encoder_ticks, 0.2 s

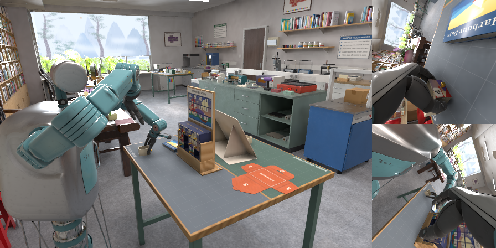R joints 133 44 -86 114 133 -63 -43, 371 -61 373, 32 12 -94, -35 94 0, 68, tips 15 5 125, 21 88 125, 4 88 126. L joints 105 56 -124 99 83 -104 134, 377 425 27, -41 -7 -91, 16 -99 0, 53, tips 15 -13 124, 21 -81 125, 4 -81 125. Torso joints 283. Base. Camera 436 -971 628, 13 94 -30, 99 -15 -3
3560,2546,1064,3341,3560,1328,1559,68,15,5,125,21,88,125,4,88,126,3239,2682,634,3175,2989,868,3574,53,15,-13,124,21,-81,125,4,-81,125,283,0,0,2048

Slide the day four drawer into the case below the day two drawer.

3560,2546,1064,3341,3560,1328,1559,68,15,4,125,21,88,125,4,88,126,3239,2682,634,3175,2989,868,3574,48,15,-12,124,21,-76,125,4,-76,125,283,0,0,2048
